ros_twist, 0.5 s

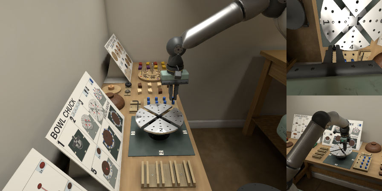R 591 -150 148, 0 0 -100, 100 6 0, 9. Base. Camera 715 541 556, 1 -87 -50, -100 0 -2

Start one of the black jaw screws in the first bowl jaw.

twist: {linear: {x: 0.030, y: 0.112, z: -0.023}, angular: {x: 0.00, y: 0.01, z: 1.78}}
gripper: {position: 0.000}
cmd_vel: {linear: {x: 0.000, y: 0.000}, angular: {z: 0.000}}
